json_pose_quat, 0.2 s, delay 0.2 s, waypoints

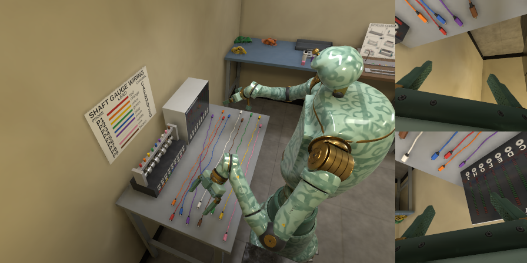R 495 -326 226, 65 -36 -67, 51 86 3, 110. L 449 371 194, 45 55 -71, -77 64 1, 110. Base. Camera 249 782 1014, 30 -67 -68, -93 -36 -5
{"right": {"position": [0.495, -0.326, 0.226], "rotation": [0.397, 0.245, 0.879, -0.095], "gripper": 0.110}, "left": {"position": [0.449, 0.371, 0.194], "rotation": [0.345, -0.389, 0.838, 0.166], "gripper": 0.110}, "base": [0.000, 0.000, 0.000]}

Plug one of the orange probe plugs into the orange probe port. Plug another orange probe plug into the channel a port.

{"right": {"position": [0.466, -0.359, 0.207], "rotation": [0.359, 0.355, 0.852, -0.140]}, "left": {"position": [0.450, 0.370, 0.194], "rotation": [0.342, -0.388, 0.840, 0.162]}}
